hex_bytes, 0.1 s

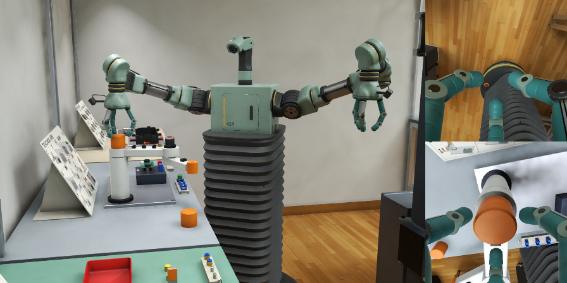R -349 266 1635, -2 100 -1, 49 2 87, 62, tips 0 -39 146, 33 19 146, -34 19 146. L 502 224 1472, 0 100 0, -60 0 -80, 34, tips 0 25 147, 22 -13 147, -21 -12 147. Base. Camera 522, 0 18 98, 100 1 0

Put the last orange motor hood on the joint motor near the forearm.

87C82E7C7802801834912800800800800800800800800800805800803800800800C32800800800800800800800800800800800800
